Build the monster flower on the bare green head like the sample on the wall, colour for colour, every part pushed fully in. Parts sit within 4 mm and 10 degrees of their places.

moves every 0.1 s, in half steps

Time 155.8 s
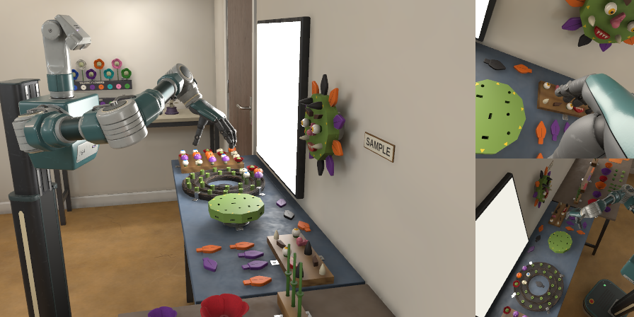C516 R481581579500600500598500482096t515488623i521606624m504606625r487607622l472604602e431551506

R498500502
R498496502
R498486504e500488500
R498472504e500472500
R498460504e500462500
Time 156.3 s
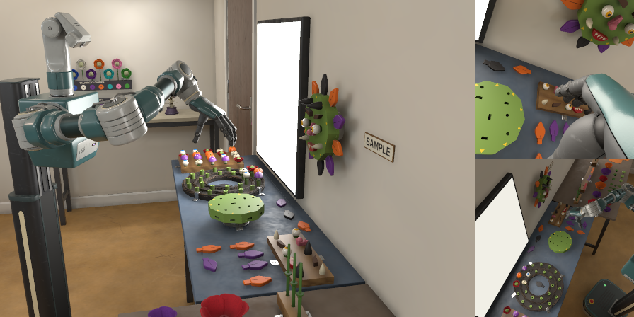C516 R481578579500600500598500482096t515488623i521606624m504606625r487607622l472604602e431548507

R498450502e500458500
R498446502e500454500
R498452502e500456500
R498458504e500460500
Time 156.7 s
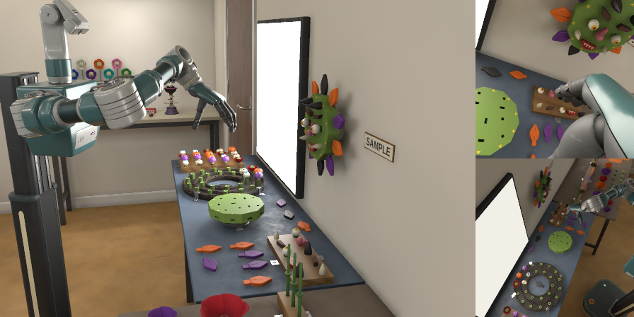C516 R481567579500600500598500482096t515488623i521606624m504606625r487607622l472604602e431538507

R498460502e500462500
R498458502e500460500
R498458502e500460498
R498458504e500458500
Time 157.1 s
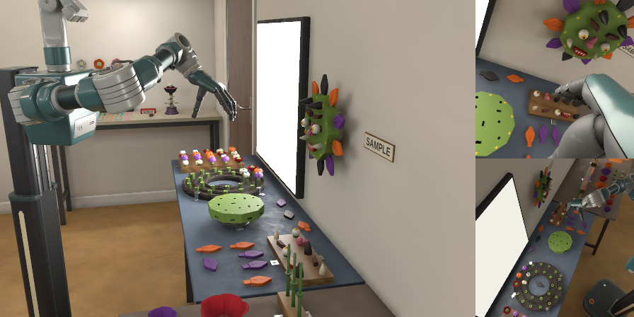C516 R481558579500600500598500482096t515488623i521606624m504606625r487607622l472604602e431529507

R498460504e500460500
R498460502e500462500
R498462502e500464498
R498460502e500462498
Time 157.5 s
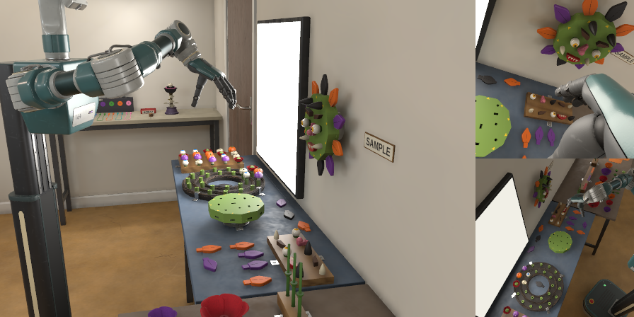C516 R481550579500600500598500482096t515488623i521606624m504606625r487607622l472604602e431520507

R498466504e500464498
R498478504e500474498
hold
R498496502
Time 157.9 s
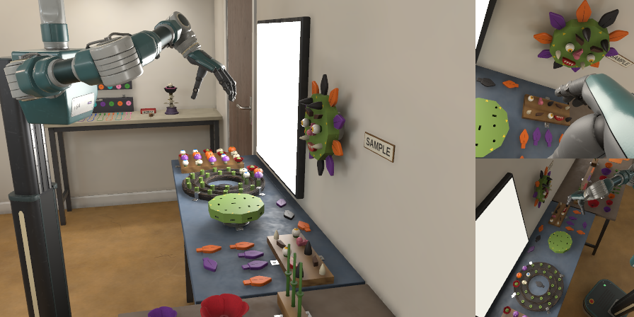C516 R481545579500600500598500482096t515488623i521606624m504606625r487607622l472604602e431514506

R498498502
hold
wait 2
R496500506502500500500
R494504512506500502500
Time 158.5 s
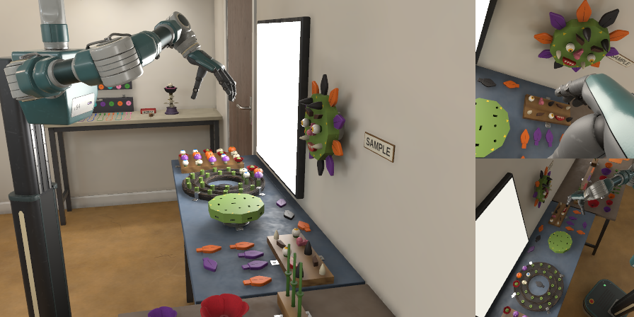C516 R481545580500600501598500482096t515488623i521606624m504606625r487607622l472604602e431515506

R488510518512500506500
R484516526520498510500
R478518532526498514500
R472518540534500518500
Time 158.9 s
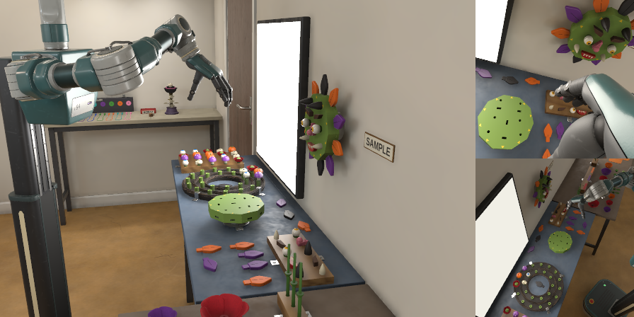C516 R477549586491598517598511484096t515488623i521606624m504606625r487607622l472604602e431519505

R466518548540502522500e496538486
R462516552546504526500
R456510556552504530500
R452502556556506534500
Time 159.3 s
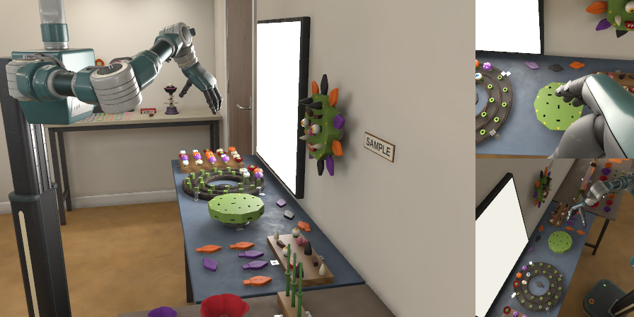C516 R468551598474582551593536490096t515488623i521606624m504606625r487607622l472604602e430529503

R448490554560510540500
R448476552566512546500e480566482
R450462546570514552500
R456448534572518560500
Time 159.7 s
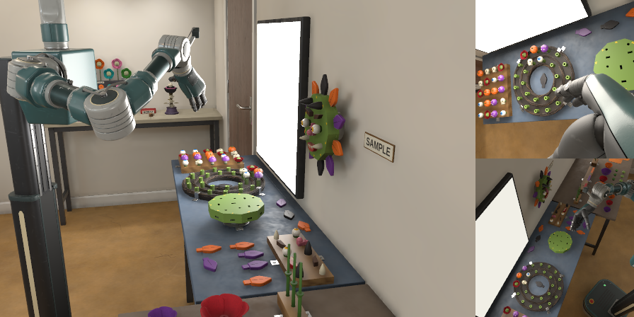C516 R457543609459535584573567508096t515488623i521606624m504606625r487607622l472604602e426543500

R464436518572520566500
R474428502574520570500
R488422482576520576500
R504422462576520582500
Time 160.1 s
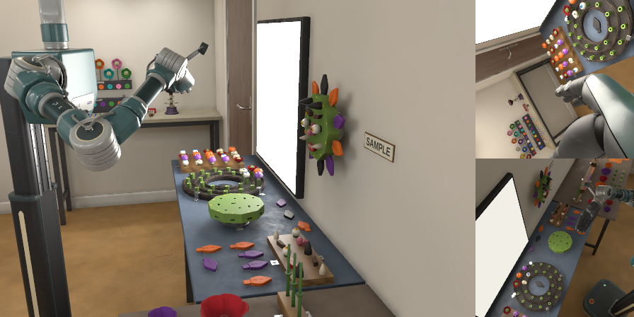C516 R454525608473465590534584543096t515488623i521606624m504606625r487607622l472604602e418561496

R520426440576520588500e434572482
R532436418578518592500e428570484
R544452398578516594500e422568486
R552474384580514594500e416564490
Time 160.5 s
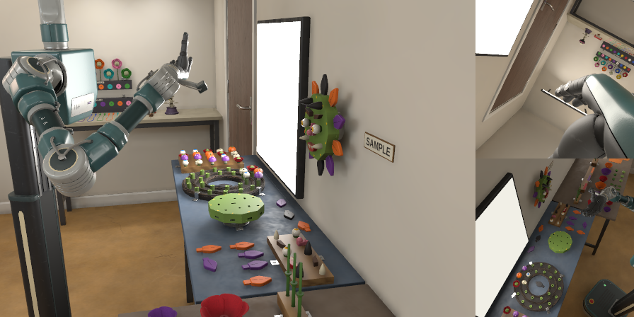C516 R464511587526421555492555583096t515488623i521606624m504606625r487607622l472604602e403575492

R556496372580512594500e412558492
R554522364580510594500
R550546362580508594500
R542568364582508592500
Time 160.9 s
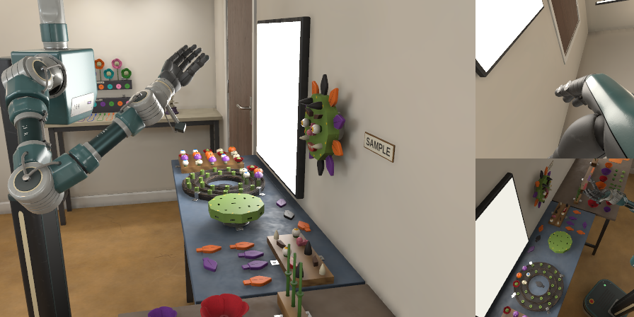C516 R478518555581442508482488598096t515488623i521606624m504606625r487607622l472604602e384585490

R530588370582510588500
R516604380580512584500
R502616390576512580500
R488622400572514576500
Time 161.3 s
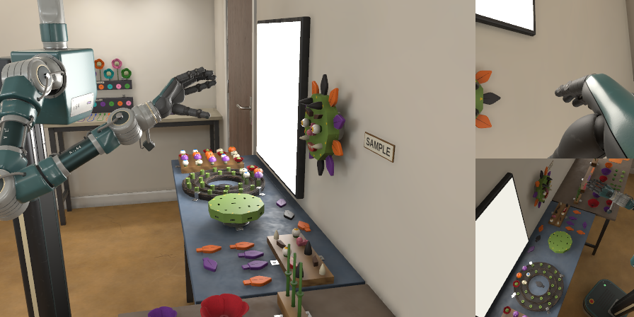C516 R481543528599504484515434573096t515488623i521606624m504606625r487607622l472604602e363588488

R474626408564518572500
R462626418556522568500e418484492
R452622428550524564500e424480494
R444614438542524562500e432472490
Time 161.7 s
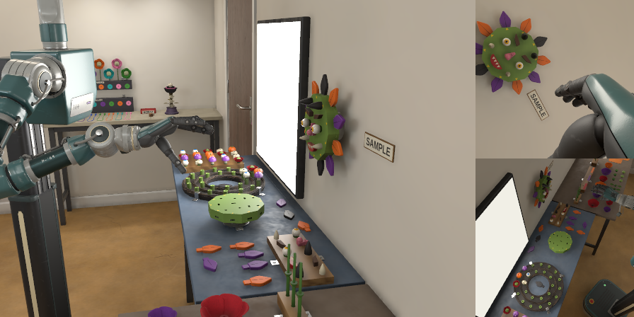C516 R472572511580557482559429537096t515488623i521606624m504606625r487607622l472604602e346585486

R436604444536524558500e438462486
R430596452530524554500e444460486
R428586458526524550500e452458486
R430574466522522546500e460458486
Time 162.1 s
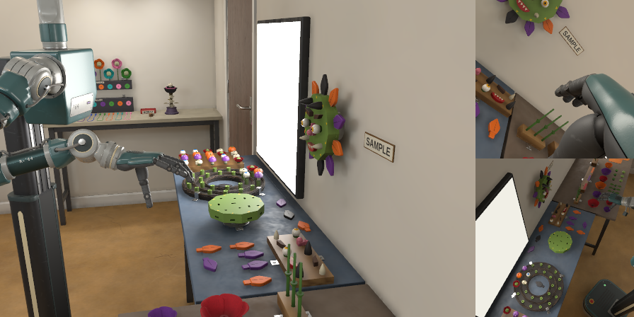C516 R456594500549586488587452511096t515488623i521606624m504606625r487607622l472604602e333577483

R430562474518522544500e466458486
R432554480516520540500e472460488
R438544484514516536500e476464488
R442536488512514532500e480466490
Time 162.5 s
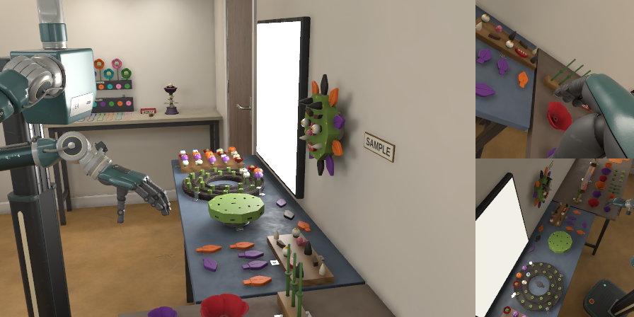C516 R441605496521598494597478494096t515488623i521606624m504606625r487607622l472604602e327569481

R448530492510514528500e484470490
R456524496508512524500e488474492
R464518498506510520500e492480494
R470512498504506516500e494480494
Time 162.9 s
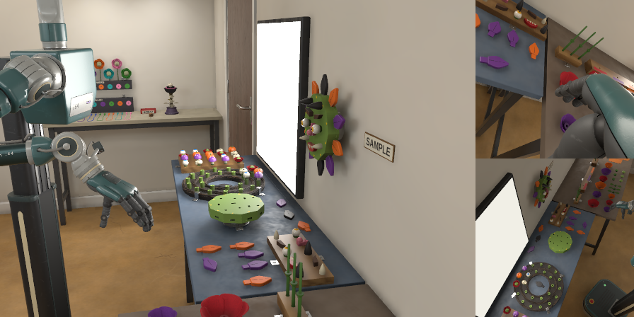C516 R431610494505600499599495484096t515488623i521606624m504606625r487607622l472604602e324563479

R478510500504504512500e494486496
R486504500502504508500e496492498
R494502502e498496498
hold
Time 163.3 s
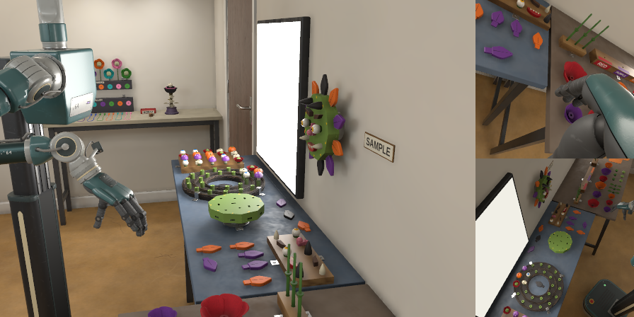C516 R428611494500600500598500482096t515488623i521606624m504606625r487607622l472604602e324561478

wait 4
R500498504
hold
hold
hold
B502503504
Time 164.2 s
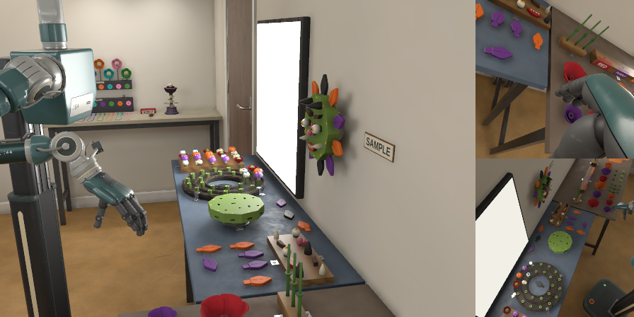C516 R429611494500600500598500483096t515488623i521606624m504606625r487607622l472604602e324561478

B507512515
B514525531
B520538547
R508500510 B524547558
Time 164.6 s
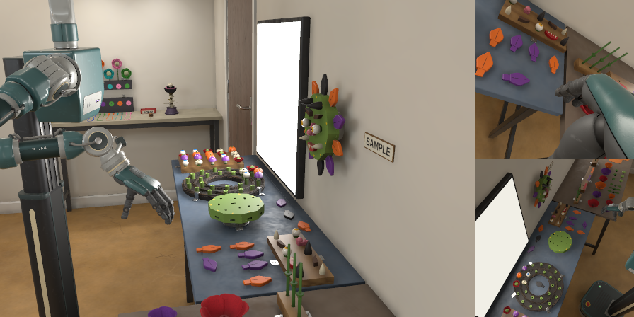C516 R446611513500600500600500493096t515488623i521606624m504606625r487607622l472604602e340561484

B527552564
B527553565
B525550562
B522544554
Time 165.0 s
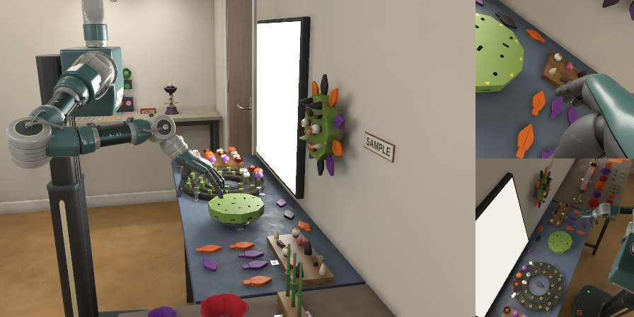C516 R475611554499600500599501512096t515488623i521606624m504606625r487607622l472604602e375561505

B517534542
B511521527
B504508511
hold
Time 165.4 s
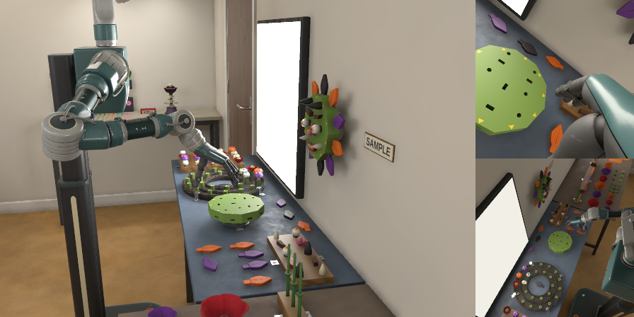C516 R482611570499600500598501519096t515488623i521606624m504606625r487607622l472604602e389561517

hold
hold
hold
hold
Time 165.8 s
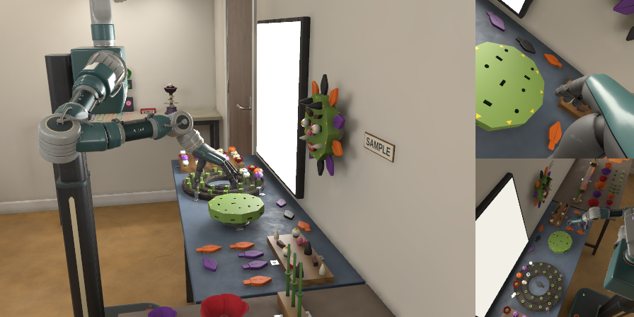C516 R481611568500600500598500518096t515488623i521606624m504606625r487607622l472604602e389561516

hold
hold
hold
hold
Rr500499500
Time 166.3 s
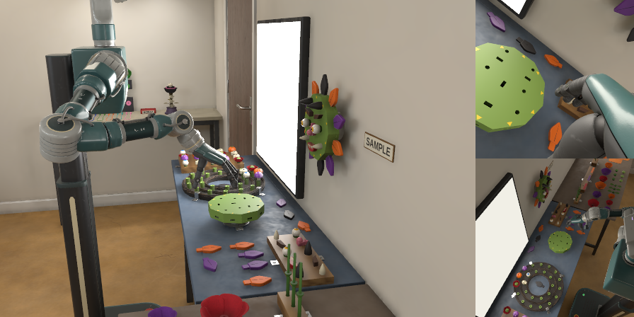C516 R482611569500600500598500518096t515488623i521606624m504606625r487607622l472604602e390561517

Ri501500500m501500500r500480501l501492504
Ri502500500m502500500r501448487l503463506
Rr502437457l507439486
Ri502500500r502457447l507445457
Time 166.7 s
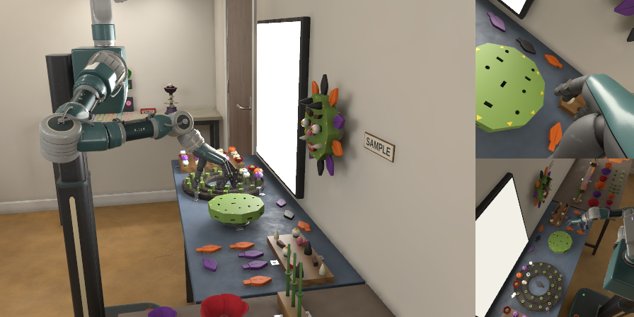C516 R482611569500600500598500518096t515488623i523606624m506606625r489545595l475553601e390561517

Rr502485460l505472453
Rr501498486l501496471
Rr500500498l500501493
R498500500t500502501i500494501m500497500r500500497l500501497
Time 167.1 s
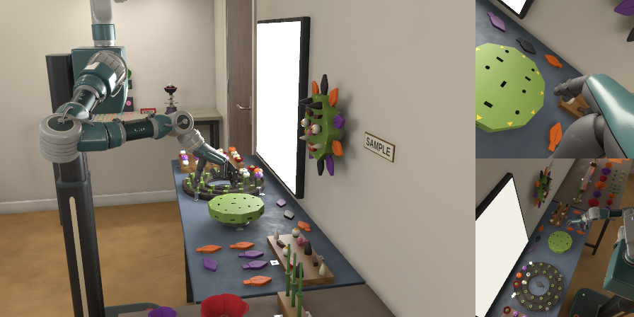C516 R482611569500600500598500518096t515488623i524605624m506606625r490540570l479539562e390561517

R498502488500498500500t500508501i500489501m500492500
R498508470500496500500t500511501i500486501m500488500l500500498
R498524442500492500500t500512501i500488500m500488500
R498542418500488500500t500512500i500491500m500488500
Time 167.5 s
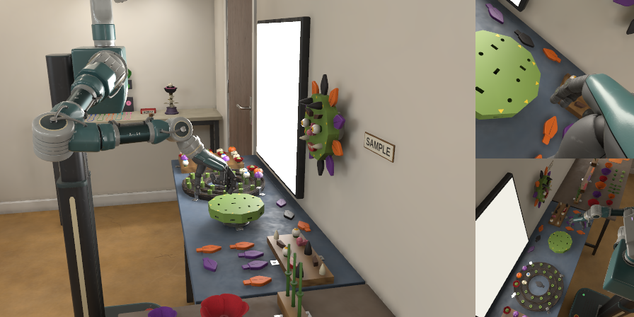C516 R481615559499600500597501523076t515500625i524589626m506593625r490540567l479539560e385561517

R496560402500486498500t500505500i500496500m500495500e462508512
R496572394500484498500t500505500i500497500m500495500e472510510
R496578390498484498500t500503500i500499500m500499500
R498578390498484500500t500511500i500495500m500495500r500500498l500500498
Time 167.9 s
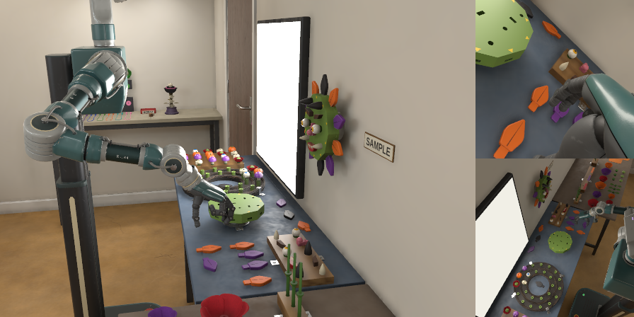C516 R481631536500600500594500534065t515507624i524585626m506588625r490540566l479539560e380561518

R498578404498486500500t499500500i500500499m501500500r500500499l500500499
R498572422498488498500t500508500i500496500m500495500r500500499
R496560450498490498500t500497500i500502500m500499500r500500501l500500501
R498544474
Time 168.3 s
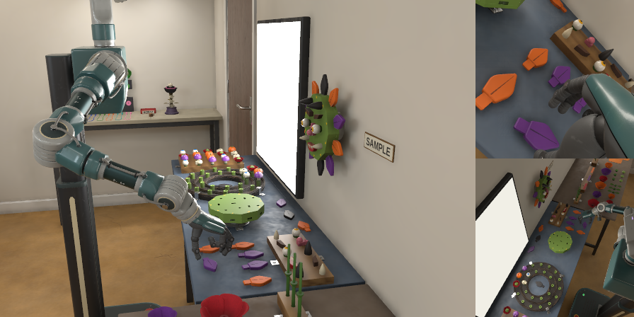C516 R481645521500600500591500541058t515511625i524583625m506584625r490540566l479539559e384565519

R498522490m500501500
R498506498
hold
hold
R500512504500498502500t500503500i500497500m500497500
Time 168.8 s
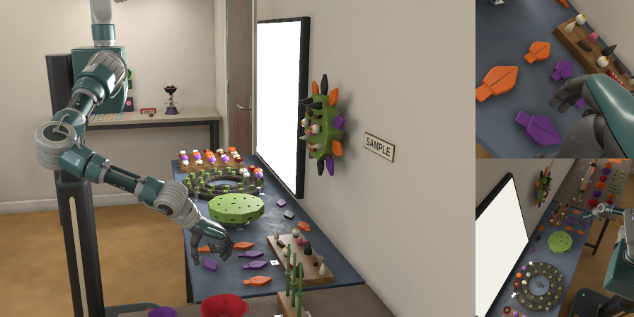C516 R481647520500600500591500541062t515508625i524585625m506585625r490540566l478539559e385567520

R500524504t500508500i500492500m500492500
R500518504t500512500i500488500m500488500
Rt500511500i500488500m500488500
Rt500510500i500489500m500489500
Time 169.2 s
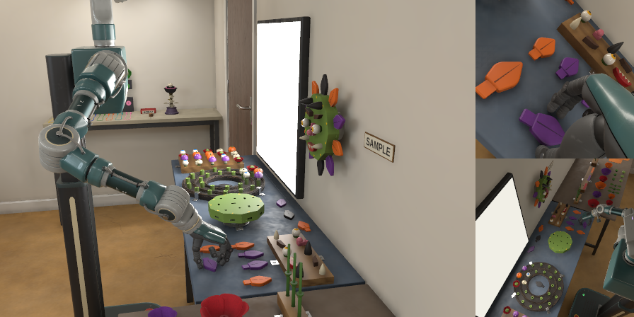C516 R481651520499600500591501542040t515519625i524574625m506574625r490540566l478539559e386569521

Rt500508500i500495500m500495500
Rt500499500i500499500m500499500
R498498500t500504499i499498499m500498499r500500499l500500499
R498490502t501510497i499495498m500495498r500500497l501500497
